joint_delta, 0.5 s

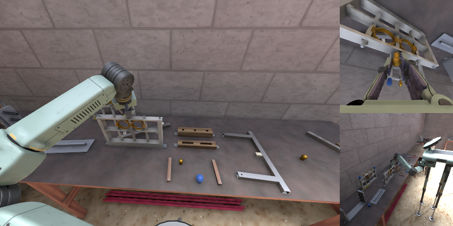R joints -87 103 63 113 94 91 122, 691 246 245, 47 25 -85, -49 87 -2, 20. Torso joints 571. Base. Head 4 35. Camera 244 6 559, 82 6 -57, 7 -100 0

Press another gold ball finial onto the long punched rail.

R501500502501502500495517 B500500500
